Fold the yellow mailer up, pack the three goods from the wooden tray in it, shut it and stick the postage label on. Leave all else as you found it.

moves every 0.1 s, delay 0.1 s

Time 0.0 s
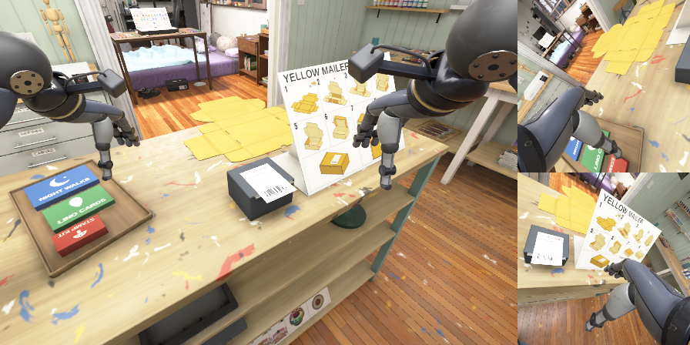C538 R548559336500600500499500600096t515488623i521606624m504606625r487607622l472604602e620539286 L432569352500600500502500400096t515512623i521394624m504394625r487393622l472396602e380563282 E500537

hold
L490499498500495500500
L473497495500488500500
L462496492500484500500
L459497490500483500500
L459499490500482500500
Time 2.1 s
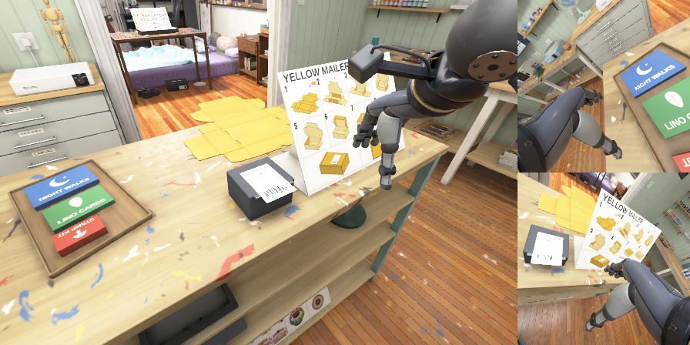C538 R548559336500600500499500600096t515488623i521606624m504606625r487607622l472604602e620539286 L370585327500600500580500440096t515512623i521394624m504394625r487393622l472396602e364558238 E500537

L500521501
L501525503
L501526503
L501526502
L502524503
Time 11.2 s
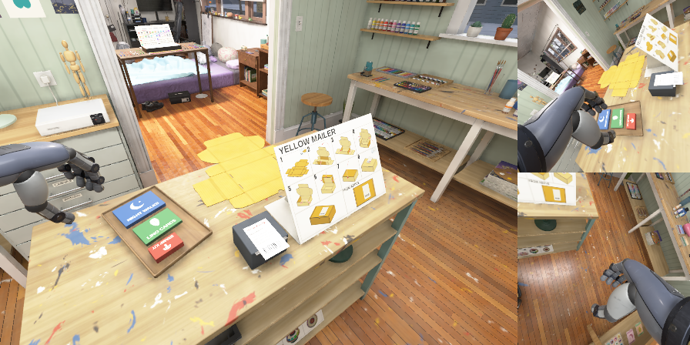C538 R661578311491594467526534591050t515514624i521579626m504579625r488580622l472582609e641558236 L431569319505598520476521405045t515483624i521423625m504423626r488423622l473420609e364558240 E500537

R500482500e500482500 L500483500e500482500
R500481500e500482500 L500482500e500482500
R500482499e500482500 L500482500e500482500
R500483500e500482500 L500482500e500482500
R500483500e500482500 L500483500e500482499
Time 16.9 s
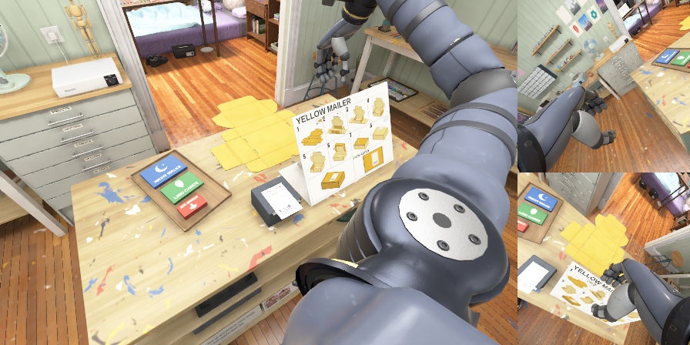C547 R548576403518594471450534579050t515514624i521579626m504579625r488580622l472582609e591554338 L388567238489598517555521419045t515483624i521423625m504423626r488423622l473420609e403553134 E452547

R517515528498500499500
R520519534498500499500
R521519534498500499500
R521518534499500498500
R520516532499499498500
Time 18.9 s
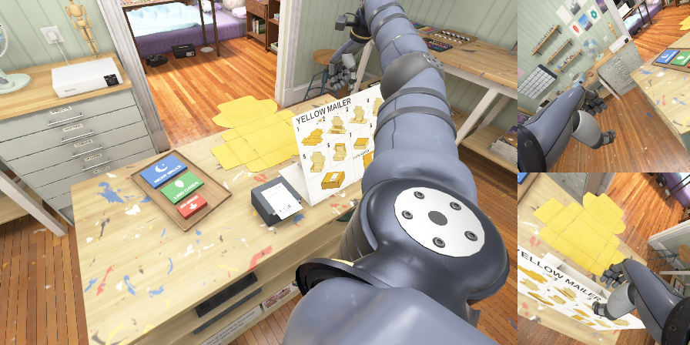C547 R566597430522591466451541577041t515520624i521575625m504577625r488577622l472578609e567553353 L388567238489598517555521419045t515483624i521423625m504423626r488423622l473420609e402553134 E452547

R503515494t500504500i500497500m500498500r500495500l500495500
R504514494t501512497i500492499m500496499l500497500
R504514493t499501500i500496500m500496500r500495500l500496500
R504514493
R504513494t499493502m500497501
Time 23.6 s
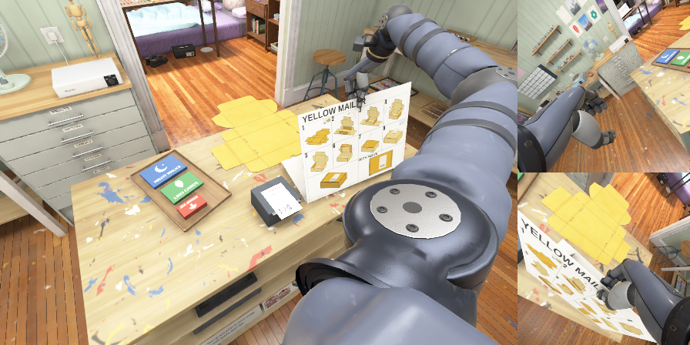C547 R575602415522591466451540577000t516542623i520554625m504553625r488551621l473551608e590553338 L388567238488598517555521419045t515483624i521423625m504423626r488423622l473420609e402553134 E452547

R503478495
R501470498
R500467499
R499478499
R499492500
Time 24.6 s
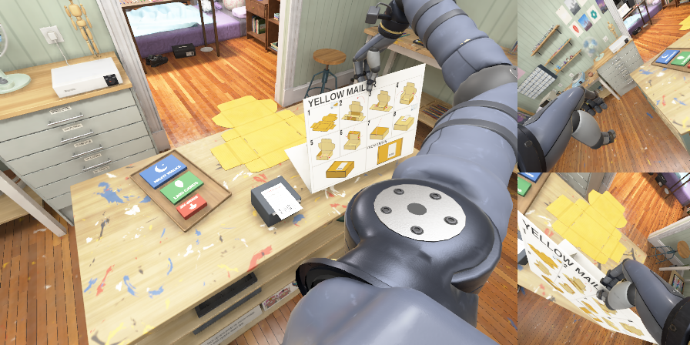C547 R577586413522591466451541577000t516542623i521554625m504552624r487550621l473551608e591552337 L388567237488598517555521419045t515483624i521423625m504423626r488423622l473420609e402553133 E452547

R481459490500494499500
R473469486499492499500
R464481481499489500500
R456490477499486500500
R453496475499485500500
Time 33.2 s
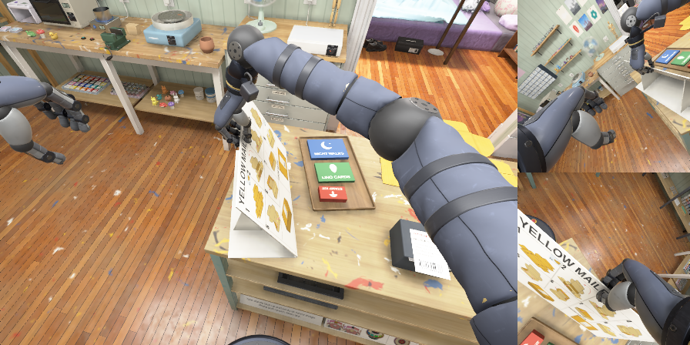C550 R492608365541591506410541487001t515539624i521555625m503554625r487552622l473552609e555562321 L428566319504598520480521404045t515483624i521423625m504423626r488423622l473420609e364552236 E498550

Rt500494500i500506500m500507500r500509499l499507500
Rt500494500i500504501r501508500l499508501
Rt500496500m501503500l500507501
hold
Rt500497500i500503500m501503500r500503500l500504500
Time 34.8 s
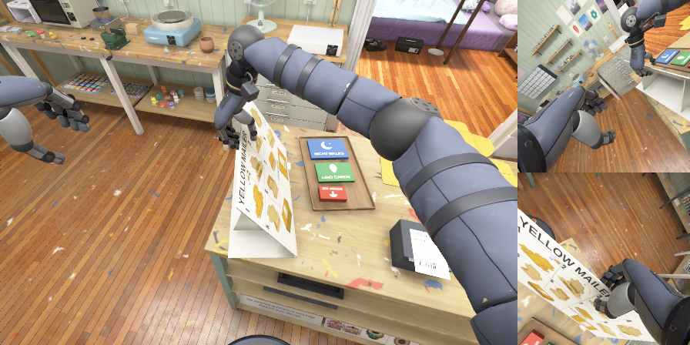C550 R492608365541591506410541487029t514525624i521569625m504569625r487569622l472572609e555562321 L428566319504598520480521404045t515483624i521423625m504423626r488423622l473420609e364552236 E498550

R492482500t500495500i500504500m500504500r500504500l500504500
R490476499i500503500m500503500r500504500l500503500
R491472499t500495500i500504500m500504500r500504500l500504500
R494462500i500503500m500504500r500504500l500503500
R498458500e492473499
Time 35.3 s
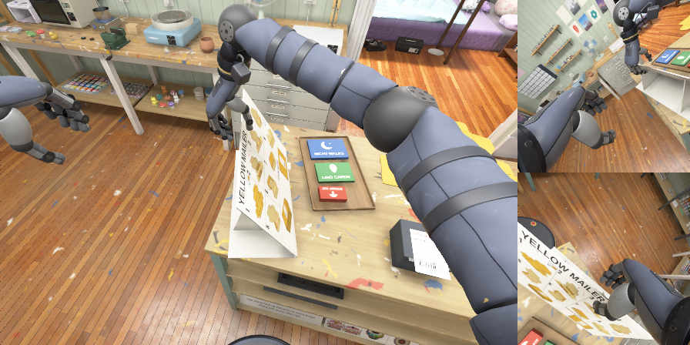C550 R488598364540591506410541487040t515520624i521575625m504574625r487575622l472577609e551557321 L428566319504598520480521404045t515483624i521423625m504423626r488423622l473420609e364552236 E498550

R500471500
hold
R501499500
hold
R501499500 L501501501
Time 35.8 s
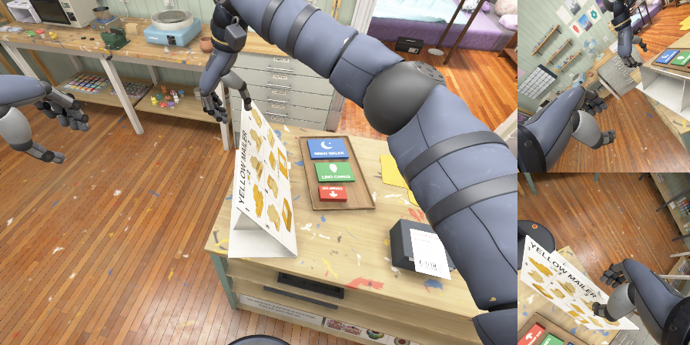C550 R487586365540591506410541487044t515517624i521576625m504577625r487578622l472579609e548549321 L428566319504598520480521404045t515483624i521423625m504423626r488423622l473420609e364553236 E498550

R501490499500501501500 L504503503500501500500
R503481499501502501500 L508505505500502500500
R507484498501504502500 L509506507500502500500
R512492496502507503500 L510506507500502500500
R520498493503511505500 L510506508500502500500
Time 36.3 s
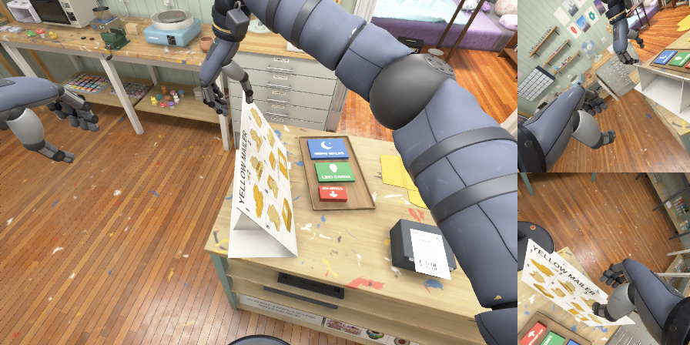C550 R489580364539592506409540490044t515517624i521576625m504577625r487578622l472579609e551547321 L431568321505598520477521405045t515483624i521423625m504423626r488423622l473420609e364554240 E498550

R527500489504514508500 L511506508500502500500
R530500488504516509500 L511506507500502500500e501501512
R530500487503517509500 L510506506501502500500
R529500488504517508500 L509505506501502500500
R528500488504516508500 L509506507500502500500
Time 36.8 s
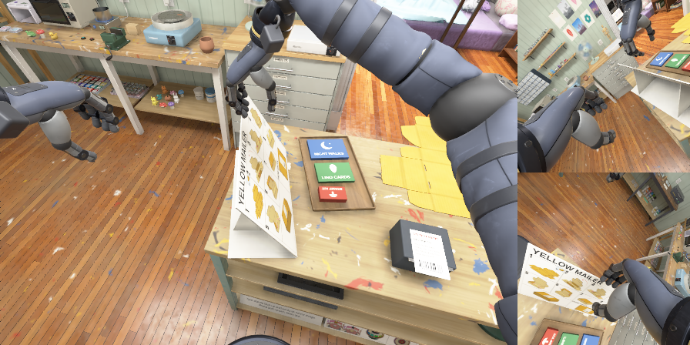C551 R501581359527596503405526517044t515517624i521577625m504577625r487578622l472579609e576553319 L435572325506598520474521406045t515483624i521423625m504423626r488423622l473420609e364556246 E498550

R528500488504516508500e545506483 L509506508500502500500
R529501488503517508500e542506481 L509507508500502500500e503504512
R530500488503517508500 L509506507500502500500
R529500488504516508500 L509505507500502500500
R529501487504516508500 L510506506500502500500
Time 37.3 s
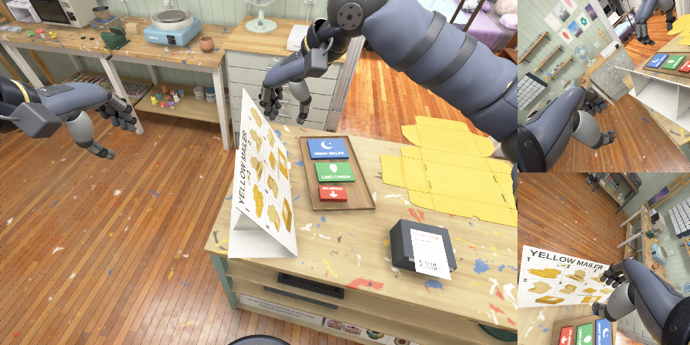C551 R516580353513599504412510547044t515517624i521577625m504577625r487578622l472579609e599557310 L440575329507598520470521407045t515483624i521423625m504423626r488423622l473420609e366558253 E498550

R529500488504517508500 L509506507500502500500
R529501488504517508500 L509507508500502500500
R529501488504516508500 L509507508500502500500
R529500487504516508500 L509506507501503500500
R528500487504516508500 L509505506
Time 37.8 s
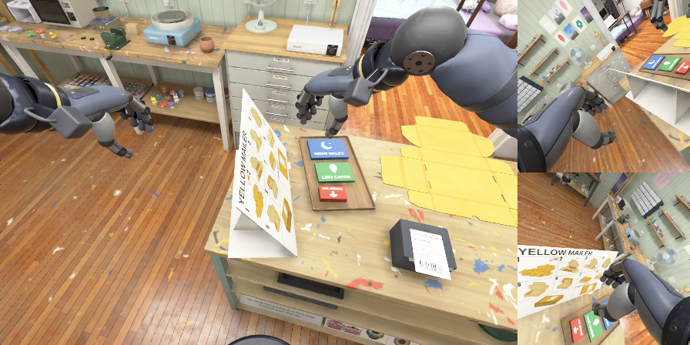C551 R530581347501600510429494570044t515517624i521577625m504577625r487578622l472579609e618561295 L445578333507598519467520408045t515483624i521423625m504423626r488423622l473420609e368560260 E498550

R528501487504516508500 L509506507500502500500
R526501488504515508500 L509506507500502500500
R517501493502510505500
L502501501
hold
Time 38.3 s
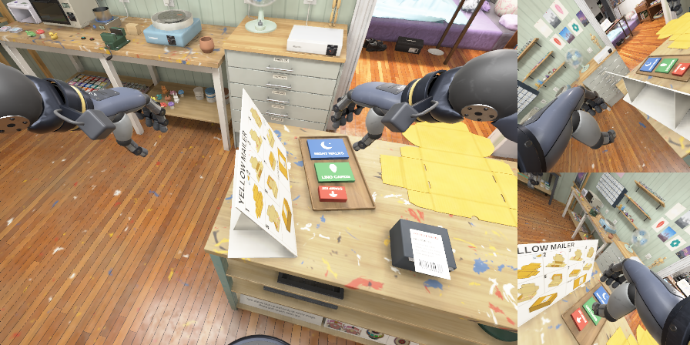C550 R545581341490598519454479586044t515517624i521577625m504577625r487578622l472579609e631562278 L450581336508598519463521409045t515483624i521423625m504423626r488423622l473420609e370563265 E498550

hold
hold
hold
hold
L500499499
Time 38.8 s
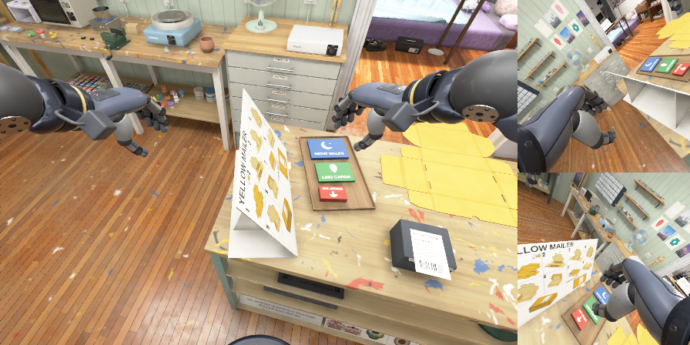C550 R545581341490598518454479587044t515517624i521577625m504577625r487578622l472579609e631562278 L450581336508598519463521409045t515483624i521423625m504423626r488423622l473420609e370563265 E498550

hold
hold
hold
hold
B500500499
B500500495
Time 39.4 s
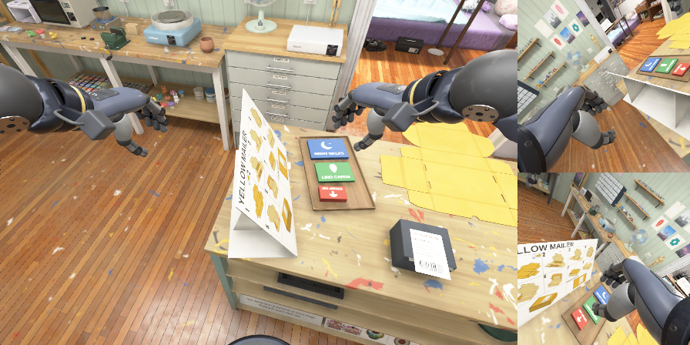C550 R545581341490598518454479587044t515517624i521577625m504577625r487578622l472579609e631562278 L450581336508598519463521409045t515483624i521423625m504423626r488423622l473420609e370563265 E498550

B500500489
B500500482
B500500475
R502500499 B500500469
L501500500 B500500464
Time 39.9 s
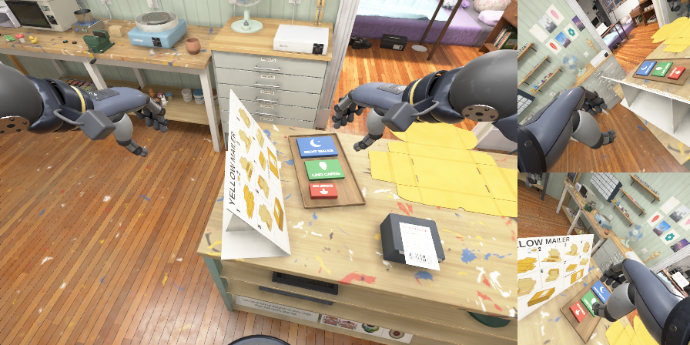C550 R545581341490598518454480587044t515517624i521577625m504577625r487578622l472579609e630562279 L450581336508598519463521409045t515483624i521423625m504423626r488423622l473420609e370563263 E498550

L501500500 B500500459
B500500454
B500500449
L501499500 B500500444
B500500439
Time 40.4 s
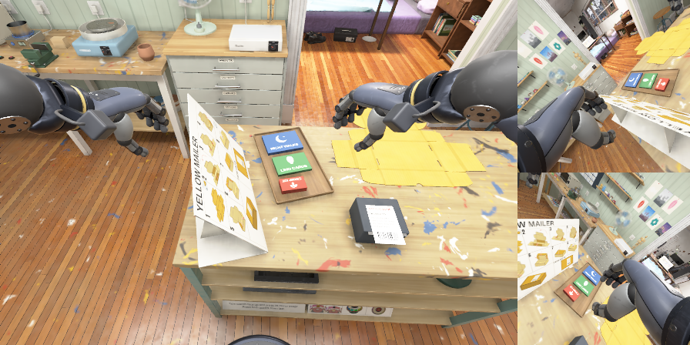C550 R545581341490598518454480587044t515517624i521577625m504577625r487578622l472579609e630562280 L450581336508598519463521409045t515483624i521423625m504423626r488423622l473420609e370563262 E498550

L501500500 B500500435
B500500431
B500500427
B500500424
R501500499 B500500421
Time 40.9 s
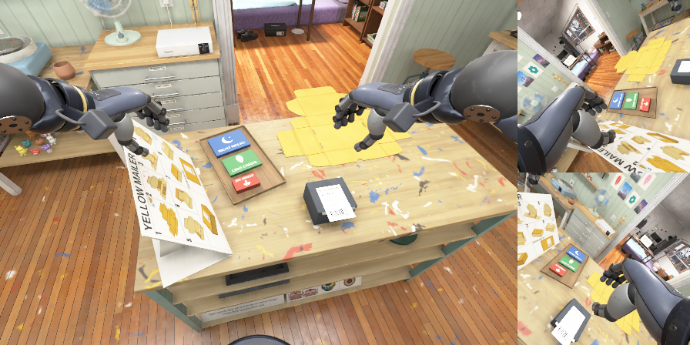C551 R545581341490598518454480587044t515517624i521577625m504577625r487578622l472579609e629562281 L450581336508598519463521409045t515483624i521423625m504423626r488423622l473420609e369563261 E498550

L501499500 B500500419
B500500417
B500500416
B500500414
L500500499500501500500 B500500413
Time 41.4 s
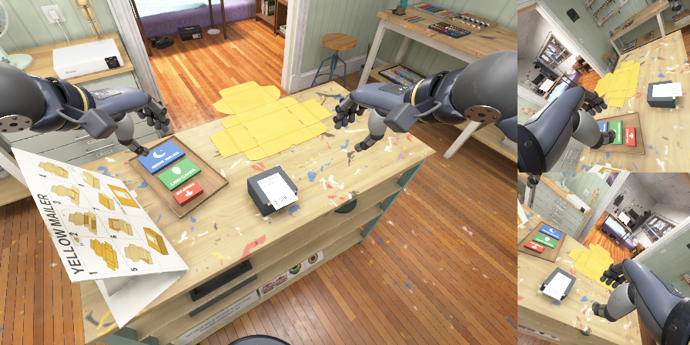C551 R545581341490598518454480587044t515517624i521577625m504577625r487578622l472579609e629562281 L450581337508598519463521409045t515483624i521423625m504423626r488423622l473420609e369563261 E498550

B500500413
B500500414
B500500414
R500499500 B500500415
B500500417
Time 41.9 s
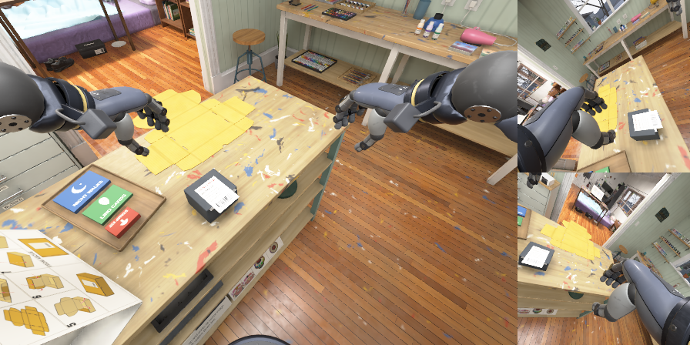C551 R545581341490598518454480587044t515517624i521577625m504577625r487578622l472579609e629562281 L450581336508598519462521410045t515483624i521423625m504423626r488423622l473420609e369563261 E498550

B500500419
B500500421
B500500424
B500500427
B500500431
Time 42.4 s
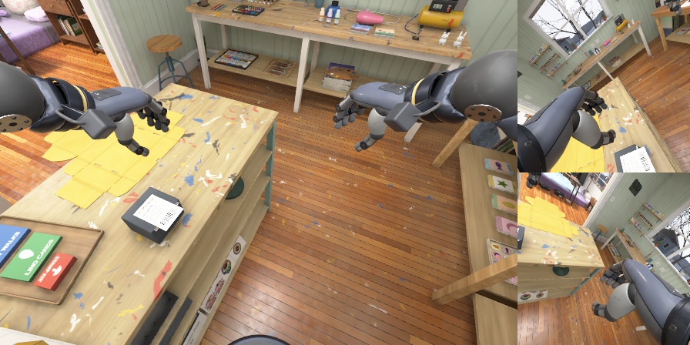C551 R545581341490598518454479587044t515517624i521577625m504577625r487578622l472579609e629562281 L450581337508598519462521410045t515483624i521423625m504423626r488423622l473420609e369563262 E498550

B500500435
B500500439
L499500500 B500500443
B500500448
R499500500 L499500499 B500500454
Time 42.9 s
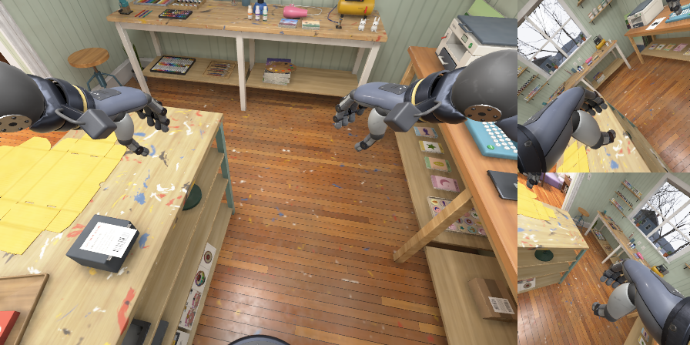C550 R545581341490598518454479587044t515517624i521577625m504577625r487578622l472579609e630562280 L450581337508598519462521410045t515483624i521423625m504423626r488423622l473420609e370563263 E498550

L499500499500499500500 B500500459
B500500465
B500500470
B500500476
R499500500 B500500482
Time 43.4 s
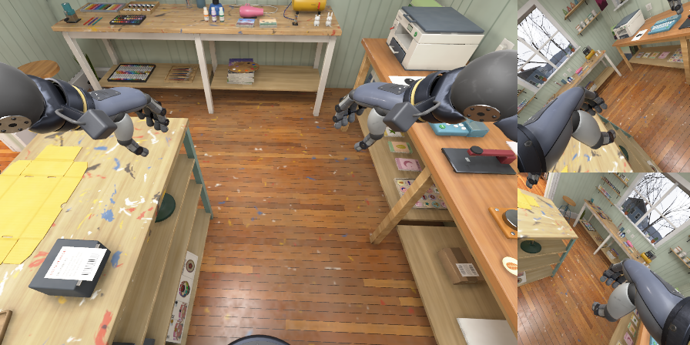C550 R545581341490598518454479587044t515517624i521577625m504577625r487578622l472579609e630562279 L450581336508598519463521409045t515483624i521423625m504423626r488423622l473420609e370563264 E498550

R498500500 L498499499 B500500488
hold
L499500500 B502500499
B507500501
B513500501
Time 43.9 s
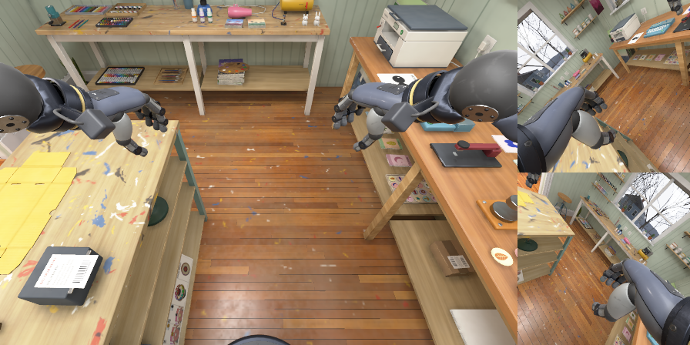C550 R545581341490598518454479587044t515517624i521577625m504577625r487578622l472579609e631562278 L450581336508598519463521409045t515483624i521423625m504423626r488423622l473420609e370563265 E498550

R500501503500500500500 B519500500
B526500500
R500501502 B532500500
B538500501
B543500501
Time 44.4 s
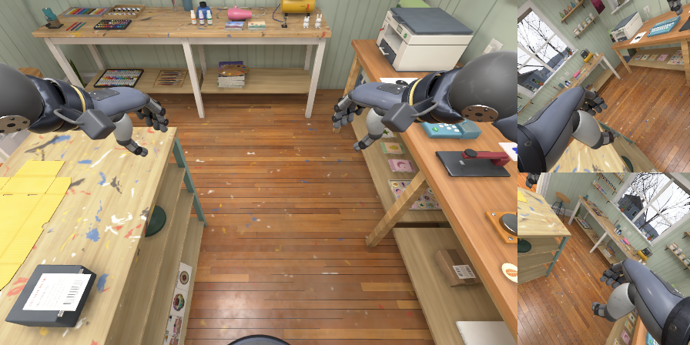C550 R545581341490598518454479586044t515517624i521577625m504577625r487578622l472579609e631562276 L450581336508598519463521409045t515483624i521423625m504423626r488423622l473420609e370563263 E498550

B548500500
B553500500
B557500500
B561500501
B564500501
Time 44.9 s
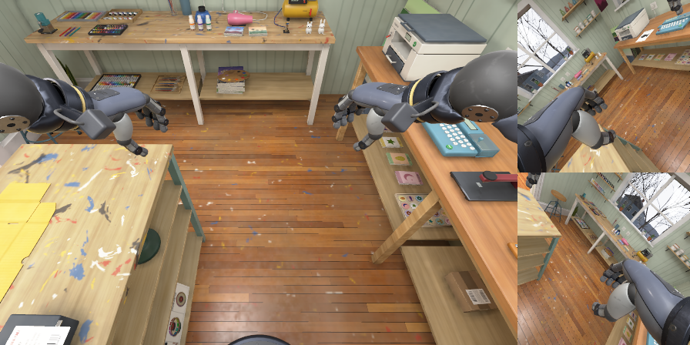C550 R545581341490598518454479586044t515517624i521577625m504577625r487578622l472579609e631562275 L450581336508598519463521409045t515483624i521423625m504423626r488423622l473420609e370563262 E498550

B568500501
B570500500
B572500500
B573500500
B574500501
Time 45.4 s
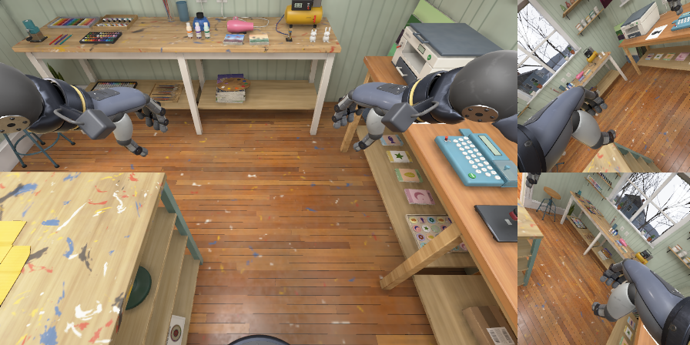C550 R545581341490598518454479587044t515517624i521577625m504577625r487578622l472579609e631562274 L450581336508598519463521409045t515483624i521423625m504423626r488423622l473420609e371563261 E498550

B574500501
B574500501
B573500500
B572500500
B570500500
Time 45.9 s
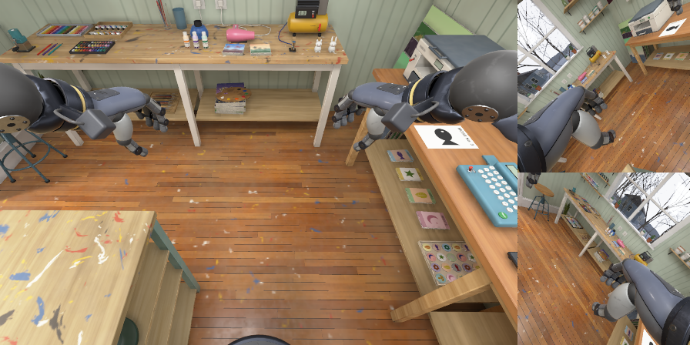C551 R545581341490598518454479587044t515517624i521577625m504577625r487578622l472579609e631562274 L450581336508598519463521409045t515483624i521423625m504423626r488423622l473420609e371563261 E498550

B567500501
B564500501
B561500501
B557500500
B552500500
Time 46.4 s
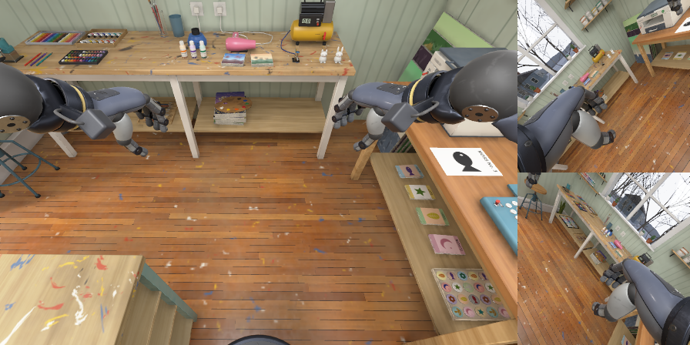C551 R545581341490598518454479587044t515517624i521577625m504577625r487578622l472579609e631562275 L450581336508598519463521409045t515483624i521423625m504423626r488423622l473420609e371563262 E498550

B547500500
B543500500
B537500500
B531500500
B525500500
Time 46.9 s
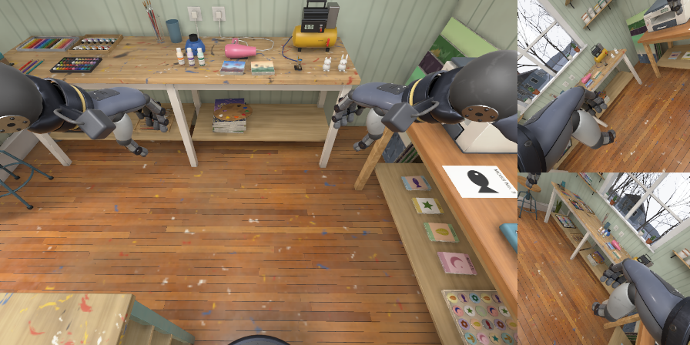C551 R545581341490598518454479587044t515517624i521577625m504577625r487578622l472579609e631562276 L450581336508598519463521409045t515483624i521423625m504423626r488423622l473420609e370563263 E498550

B520500500
B513500500
B506500500
B502500502
B500500507
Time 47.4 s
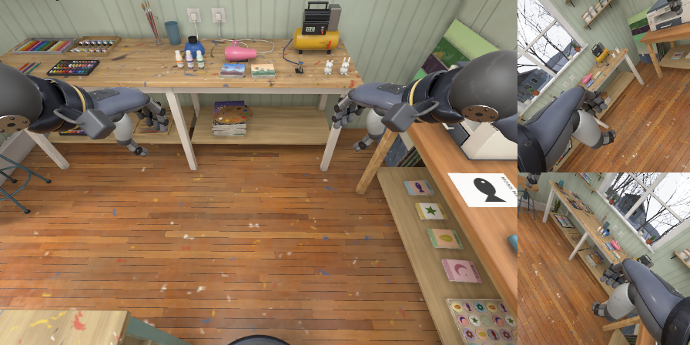C551 R545581341490598518454480587044t515517624i521577625m504577625r487578622l472579609e631562277 L450581336508598519463521409045t515483624i521423625m504423626r488423622l473420609e370563264 E498550

B500500514
B500500522
B500500529
L498500500 B500500536
B500500542
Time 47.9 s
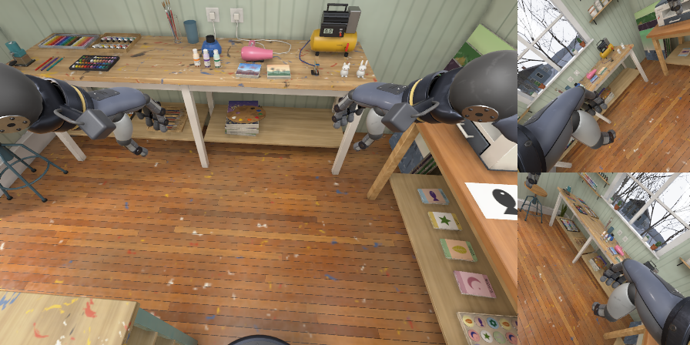C551 R545581341490598518454479587044t515517624i521577625m504577625r487578622l472579609e631562276 L450581336508598519463521409045t515483624i521423625m504423626r488423622l473420609e371563267 E498550

R499499499 B500500548
B499500553
B500500559
R499500500 B500500564
B500500569
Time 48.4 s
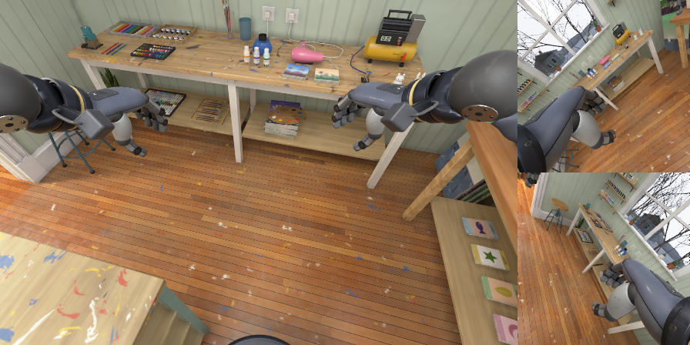C550 R545581341490598518454479587044t515517624i521577625m504577625r487578622l472579609e632562275 L449581336508598519463521409045t515483624i521423625m504423626r488423622l473420609e371563268 E498550

B500500573
L499500499 B500500576
L499500499 B500500579
B500500582
B500500584
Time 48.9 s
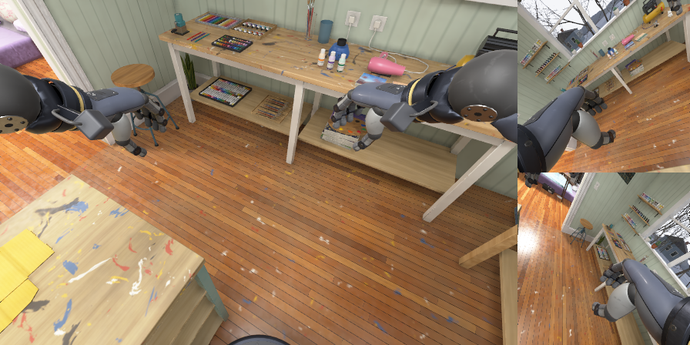C550 R544581341490598518454479587044t515517624i521577625m504577625r487578622l472579609e632562274 L449581336508598519463521409045t515483624i521423625m504423626r488423622l473420609e372563269 E498550

R499500500 B500500585
B500500585
B500500585
B500500585
B500500584
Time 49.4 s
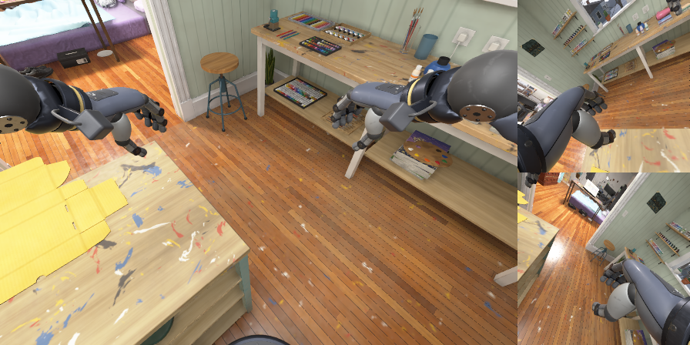C551 R544581341490598518454479587044t515517624i521577625m504577625r487578622l472579609e632562274 L449581336508598519463521409045t515483624i521423625m504423626r488423622l473420609e372563269 E498550

B500500582
B500500579
B500500577
B500500573
B500500569
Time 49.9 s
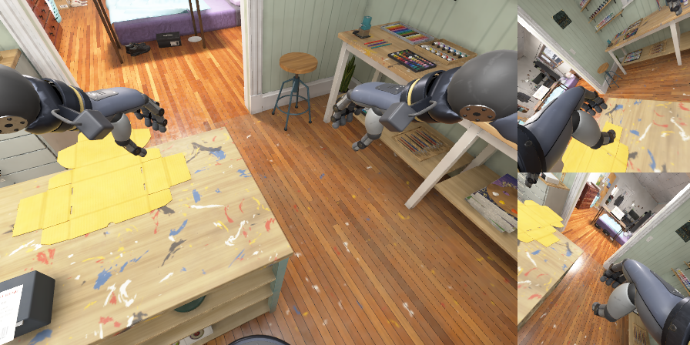C551 R544581341490598518454479587044t515517624i521577625m504577625r487578622l472579609e630562278 L449581336508598519463521409045t515483624i521423625m504423626r488423622l473420609e370563264 E498550

B500500564
B500500559
R501500499 B500500553
L501500500 B500500548
B500500542
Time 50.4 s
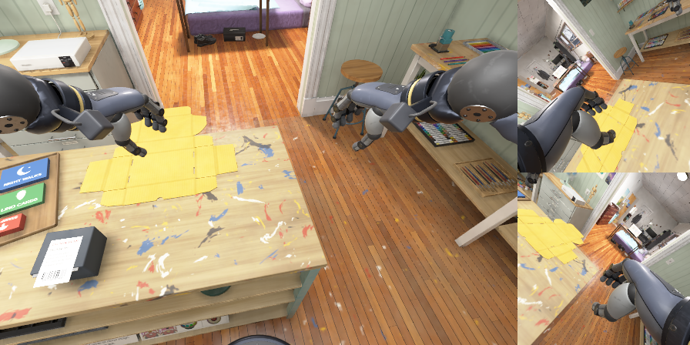C550 R544581341490598518454479587044t515517624i521577625m504577625r487578622l472579609e632562276 L449581336508598519463521409045t515483624i521423625m504423626r488423622l473420609e371563267 E498550

R501499500 B500500535
L501500500 B500500528
R501500500 B500500522
B500500515
R502500499 L501499500 B500500507
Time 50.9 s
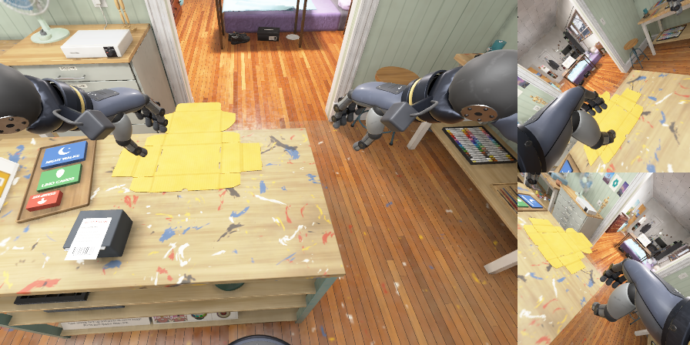C550 R545581341490598518454479587044t515517624i521577625m504577625r487578622l472579609e631562277 L450581336508598519463521409045t515483624i521423625m504423626r488423622l473420609e371563265 E498550

hold
hold
L501500500
hold
hold
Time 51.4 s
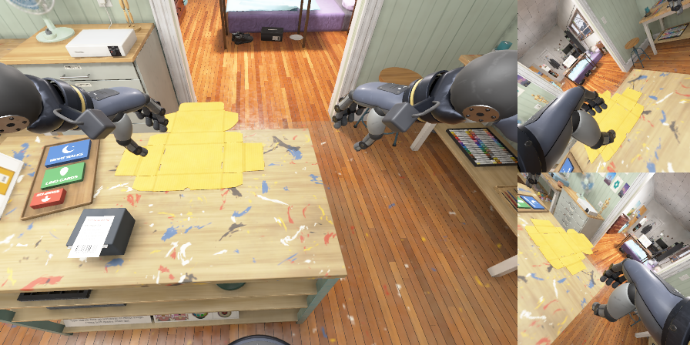C550 R545581341490598518454479586044t515517624i521577625m504577625r487578622l472579609e631562278 L450581336508598519463521409045t515483624i521423625m504423626r488423622l473420609e370563265 E498550

hold
R500501500 L500501500
R500506500e500506500 L500506500e500506500
R500512500e500513500 L500512500e500513500
R500518500e500517500 L500518500e500517500
R500522500e500521499 L500522500e500520500
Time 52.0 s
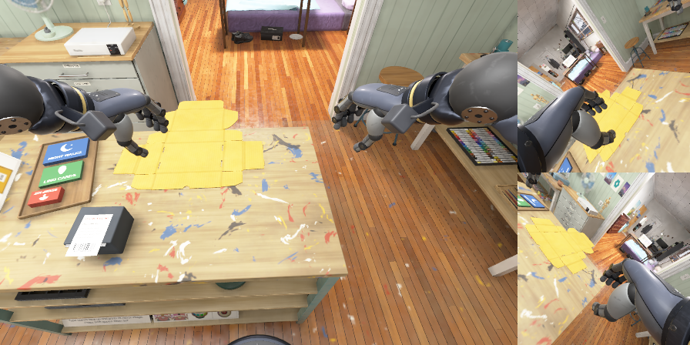C550 R545581341490598518454479587044t515517624i521577625m504577625r487578622l472579609e631562278 L450582336508598519463521409045t515483624i521423625m504423626r488423622l473420609e370563265 E498550

R500525500e501523499 L500525500e500523499
R500524500e500522499 L500524500e500523499
R500518500e500518500 L500519499e500518500
R500519500e500519500 L500519499e500518500
R500521500e500521499 L500521500e500520501
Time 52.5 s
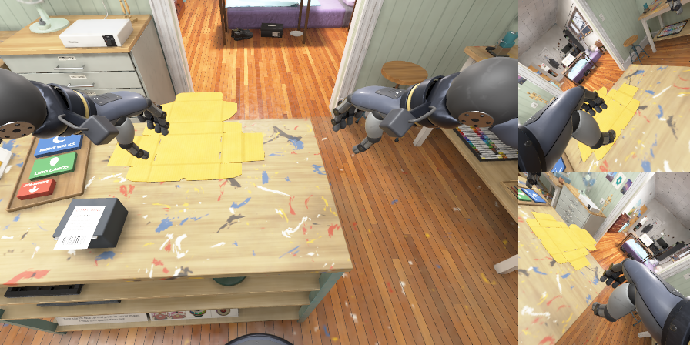C550 R545582341490598518454479586044t515517624i521577625m504577625r487578622l472579609e631561277 L450583336508598519463521409045t515483624i521423625m504423626r488423622l473420609e370562265 E498550

R500520500e500520500 L500520500e500520500
R500520500e500520500 L500519500e500520500
R500519499e500520500 L500519500e500521501
R500521499e500522500 L500521500e500522501
R500523500e500523500 L500523500e500523500
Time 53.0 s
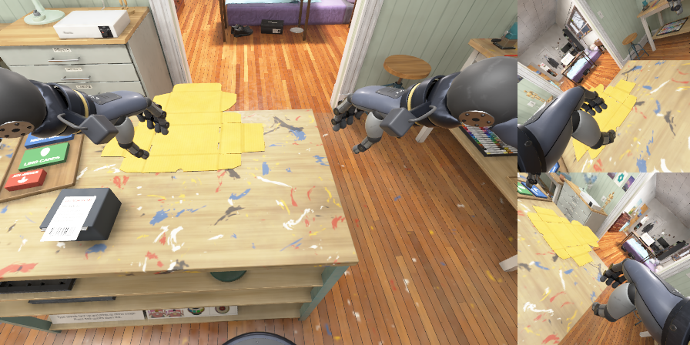C550 R545582341490598518454479586044t515517624i521577625m504577625r487578622l472579609e631561277 L450583336508598519463521409045t515483624i521423625m504423626r488423622l473420609e370562265 E498550

R500522500e500522500 L500522500e500522500
R500520500e500521500 L500520500e500521500
R500519500e500520500 L500519500e500520500
R500518500e500519500 L500518500e500519500
R500517500e500517500 L500517500e500517500
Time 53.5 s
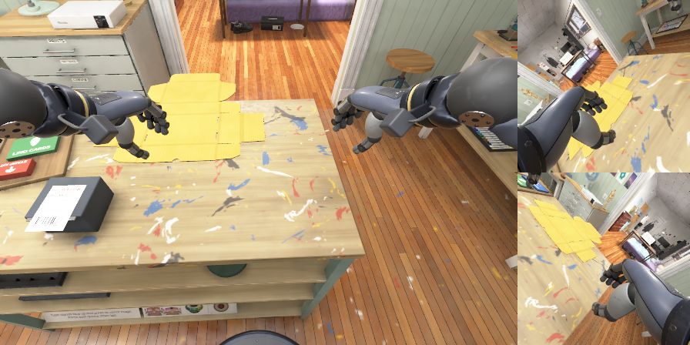C550 R545583341490598518454479586044t515517624i521577625m504577625r487578622l472579609e631562277 L450583336508598519463521409045t515483624i521423625m504423626r488423622l473420609e370563265 E498550

R500517500e500516500 L500517500e500516500
R500514500e500516501 L500514499e500516501
R500508500e500513501 L500508499e500512502
L500502500
hold
